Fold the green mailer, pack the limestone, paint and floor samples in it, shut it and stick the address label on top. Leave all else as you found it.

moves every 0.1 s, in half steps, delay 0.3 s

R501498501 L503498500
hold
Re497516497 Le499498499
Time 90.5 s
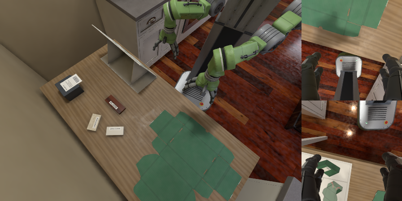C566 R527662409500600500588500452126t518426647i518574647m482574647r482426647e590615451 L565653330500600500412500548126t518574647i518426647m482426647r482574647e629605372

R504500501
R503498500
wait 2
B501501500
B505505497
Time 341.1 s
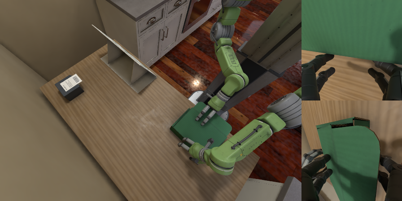C566 R578682306460579454560561552090t518447646i518554647m482553646r482447646e601628412 L554691265480595521566530431076t519546647i518454647m482454647r482546647e629612293

R461488459484502517500 Lt500499500
R455500456480502521500i500498500m500497501
R455504456477502522500 Lt500498500
R460500461476504524500m500497501 Li500499499
R464498465475504525500m500497501
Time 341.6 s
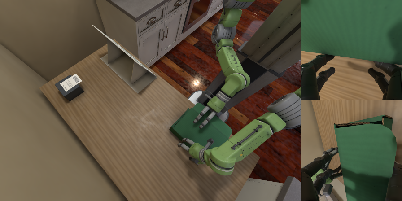C566 R569672298452571448554570546091t518447646i518554646m482555646r482447646e602629408 L554691264479595521566530431076t518547647i518455647m482454647r482546647e629612293

R471498473478502525500 Li500499499
R483500484485502515500m500501500 Li500499500
R496504495495500504500
R509504509506500492500
R522504523516500482500t500501501 Li500498500
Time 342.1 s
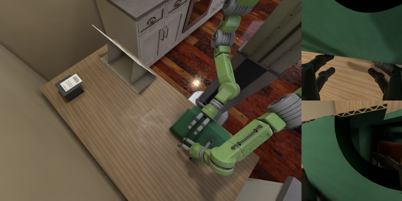C566 R558671287438547437538588528090t518447646i518553646m482552647r482447646e602633404 L554691264479596521567530432075t518546647i518454646m482454647r482546647e629612293

R535498532522498475500t500501501
R543492538525496475500
R547482543525496475500
R550472547525498475500
R554456549522498475500
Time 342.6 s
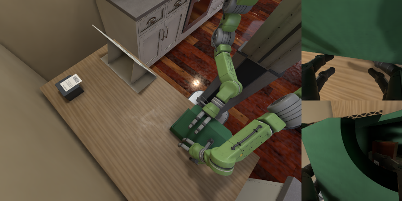C566 R562671291443557441545582535090t518447647i518553646m482553647r482447646e602632405 L554691264479595521567530432076t518546647i518454646m482454647r482546647e629612293

R551438545519498481500
R537420533515498485500
R517412516510498489500 Lt501501500
R491424491
R472442472 Li500500501
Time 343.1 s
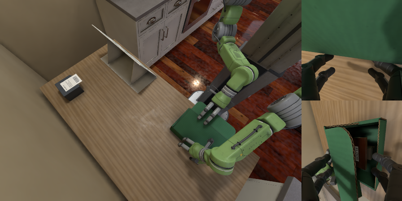C566 R574664302457576452559564549089t518447647i518553646m482553647r482447646e601625409 L554691265480595522566530431076t518545647i518453646m482454647r482546647e629612293

R478468477
hold
Rm500499500 Lt499500500i500501500
hold
Li500501499
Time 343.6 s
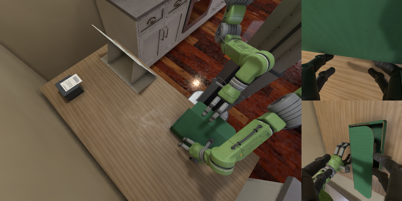C566 R573645301463582456562557553090t518447647i518553646m482554647r482447646e602622400 L554691265479595522566530431077t519546647i518453647m482454647r482546647e629612293

Rm500499500
Ri500500501 L502498501
R504500500m500498500 L504496502
hold
L502498501
Ri500499500
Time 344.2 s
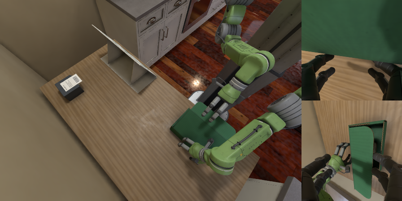C566 R573645301463582456562557554090t518447647i518553646m482554647r482447646e602622400 L554691265480596521567530431076t518546647i518454646m482454647r482546647e629612293

hold
R504496505
R511492513m500499500
R518488518500498500500m500501500
R519488519m500501500
R515490515
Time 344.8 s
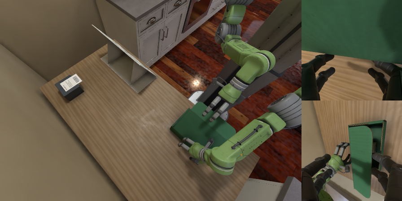C566 R573644301462582456562557554090t518447647i518553647m482552647r482447646e602621400 L554691265480596521567530431076t518546647i518454646m482454647r482546647e629612293

R508494506
hold
hold
Li500499501
R496496495
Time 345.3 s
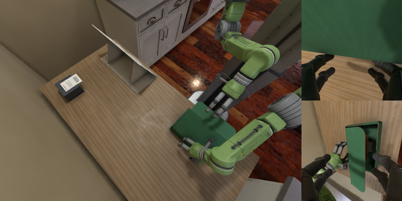C566 R577642305463582456562557554090t518447647i518553647m482553647r482447646e602620404 L554691265479596521567530431076t518546647i518454646m482454647r482546647e629612293

R482488482
R472488472
R468496467
R476508474
R489520490 Li500500499
R501530503
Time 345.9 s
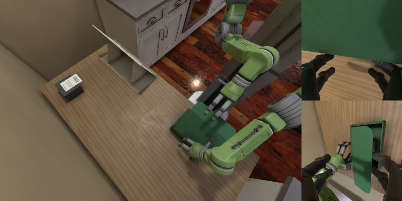C566 R573641301463582456562557554090t518447647i518553647m482553647r482447646e602620399 L554691265479595521566530431076t518546647i518454647m482454647r482546647e629612293

R509536509
R509536509i500501499
R507538508
R504540502
R499540497
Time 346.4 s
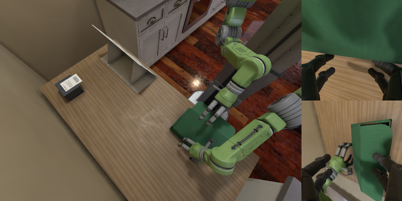C566 R570646298463582456562557554089t518447647i518552647m482553647r482447646e602622397 L554691265479595521566530431076t518546647i518454646m482454647r482546647e629612293

R496538495
R492536494
R493536492500498500500 Li500500501
R493532492501498498500i500499501
R494524495
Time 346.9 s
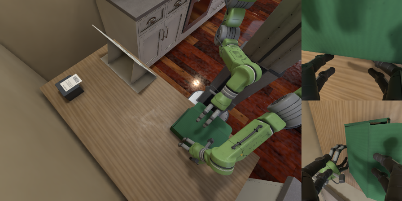C566 R570658298463582456562557554091t518447647i518554646m482553647r482447646e602625400 L554691265479596521567530431076t518546647i518454646m482454647r482546647e629612293

R497510496i500495501
Ri500492502
Ri500490502 Lt501500500i500499499
Ri500488502
R506506505i500487502
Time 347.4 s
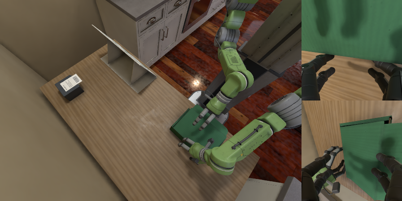C566 R568665296465583457562555556097t518447647i518560645m482553647r482447646e603626398 L554691265479595521567530431076t518546647i518454647m482454647r482546647e629612293

R517514516496500503500i500486502
R525522525i500487501
R532524530496500503500
R534526534 Lt499500500
R534526534i500502500
R532528533i500504500
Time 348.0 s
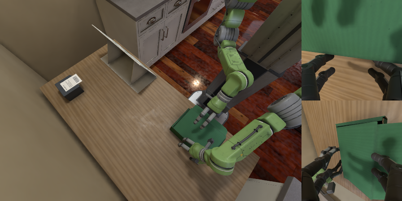C566 R571667298464583457562556555087t518447647i518550647m482553647r482447646e603626403 L554691264480595521567530431076t519546647i518454646m482454647r482546647e629612293

R532528530i500507500
R527528526i500508499
R518522516i500508499
R509516509499500502500
R504514502i500502500
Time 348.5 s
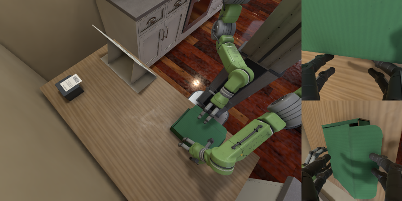C566 R580675308463582456561557554084t518447647i518547647m482553647r482447646e601626413 L554691265480596521567530431076t518546647i518454646m482454647r482546647e629612293

R493512492496500503500 Li500499501
R478504477495500506500i500499500
R472490472495500506500
R474470473495500504500
R474458473495500506500
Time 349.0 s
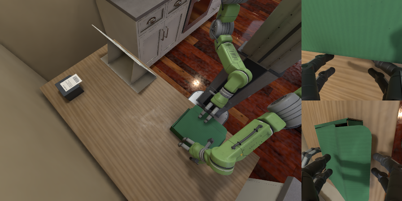C566 R581680309462581455561559554091t518447647i518554646m482553647r482447646e600626414 L554691265480596521567530431076t518546647i518454647m482454647r482546647e629612293

R468462470491502509500
R464478465486502513500 Li500501499
R461492462484502518500
R460500461480502521500
R460500461477502522500
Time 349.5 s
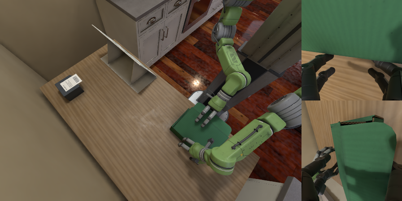C566 R573673301457575450557565550090t518447647i518553646m482554646r482447646e602627409 L554691265479595521567530431077t518546647i518453647m482454647r482546647e629612293

R463496463477502522500m500498501 Lt501500500
R467492469477502522500i500499501
R477492479482502518500m500497501
R493496492490502511500
R501498498
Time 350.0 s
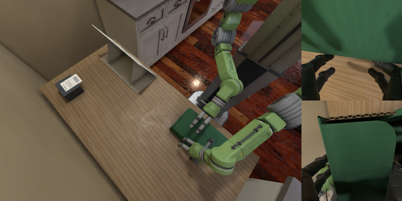C566 R562672290444557439544582536090t518447647i518553646m482555646r482447646e602631405 L554691265479596521567530432076t518546647i518454646m482454647r482546647e629612293

hold
R502500501500500500500t500499499i500500499
R502500501
Lt499499500
Ri500501500m500499499
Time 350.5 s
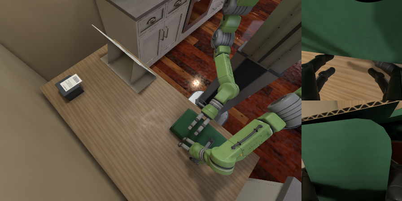C566 R559670287439546435537588528089t518447647i518553647m482552647r482447646e602633404 L554691265479596521567530432076t519546647i518454646m482454647r482546647e629612293

R497498501497504505500t500495500i500506500m500505499r500495500
R494496499490508511500t500492500i500510500m500511499r500491500
R491494500484510517500i500508500m500513499
R491494500483512520500t500495500m500510499 Li500501501
R489492499482512522500m500506500 Lt501500500
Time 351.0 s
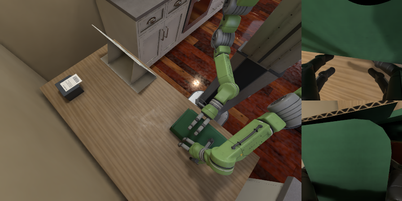C566 R558670287438545436537589527093t518445646i518554646m482553647r482446646e602633404 L554691265479596521567530432076t518546647i518454646m482454647r482546647e629612293

R491492500482512522500m500501500
R491492500482512522500m500497501 Li500501500
R494492499483510520500t500501500m500496500
R496494498487508516500
R500496500m500498500
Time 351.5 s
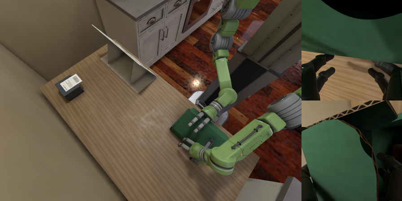C566 R555668287425523437522597509109t518437646i518562647m482567646r482438646e601637401 L554691265479596521567530432076t519546647i518454647m482454647r482546647e629612293

R502498501498502504500
Li500501499
R500500500
L501490498
L495472493500502500500t499500500
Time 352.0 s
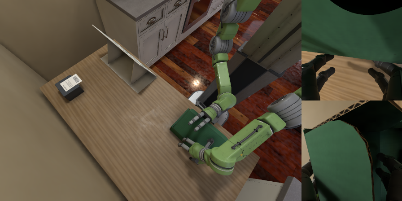C566 R554666287421509440511599499108t518438646i518562647m482562646r482438646e601638398 L554691265479595521567530432076t519546647i518454647m482454647r482546647e629612293

L493456487497506501500
L497448485497514501500i500499500
L505444487496522500500
L515444490494528499500t501500500
L522446493493534501500
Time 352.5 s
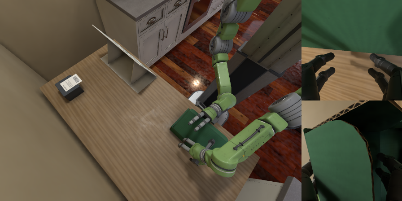C566 R554666287421509440511599499108t518438646i518562647m482562646r482438646e601638398 L553686263480596521565529430075t518546647i518455646m482454647r482546647e628610292

L523446494493536501500
L523446494494536499500
L523446492492536498500
L522448496491536500500
L524450501493536501500
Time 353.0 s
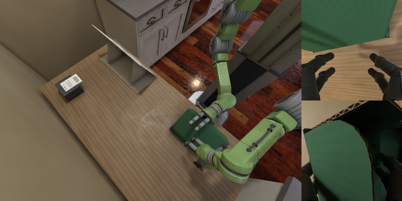C566 R554666287421509440511599499108t518438646i518562647m482562646r482438646e601638398 L556672260484597520546525415075t519546647i518454646m482454647r482546647e630605292

L525452509494538499500
L526456518492538498500
L528460528492536498500
L530462534494536499500
L530464534494536499500
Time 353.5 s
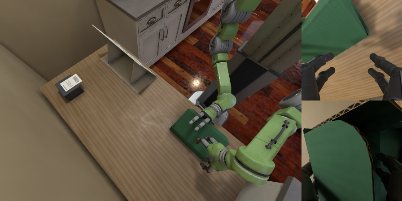C566 R554666287421509440511599499108t518438646i518562647m482562646r482438646e601638398 L563657259491598517511518402076t519546647i518454646m482454647r482546647e632602294

L527468535495536497500
L526478532495536497500
L525490529494536499500
L526498527492536498500
L525506525492536498500
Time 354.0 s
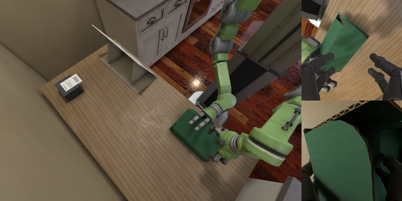C566 R554666287421509440511599499108t518438646i518562647m482562646r482438646e601638398 L571647267496599511478510403076t519546647i518454646m482454647r482546647e638600300

L524510524494536499500
L524512524493536501500
L521516520493532501500
L518526516494526499500
L512534511496516498500
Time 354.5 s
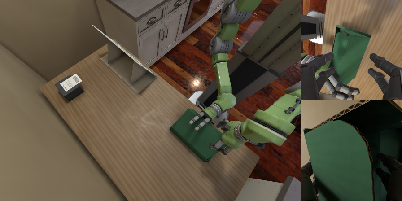C566 R554666287421509440511599499108t518438646i518562647m482562646r482438646e601638398 L578647274499600505446503416076t519546647i518454646m482454647r482546647e644604307

L507538508498508499500
L503528504
L502514501
hold
hold
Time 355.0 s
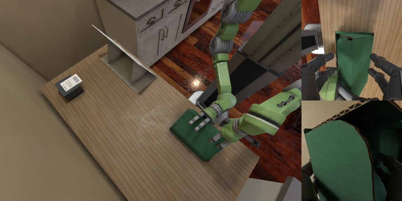C566 R554666287421509440511599499108t518438646i518562647m482562646r482438646e601638398 L582654278500600500430500429076t519546647i518454646m482454647r482546647e649611311

hold
L500502500t500495496i500508493m500506495r500495496
L500508500t500491490i500513485m500511487r500489488
L502512501499500502500t500488486i500512486m500513485r500487485
L502512501t500489493i500502501m500504500r500496500
L502512501t500491499i500510500m500511500r500488499
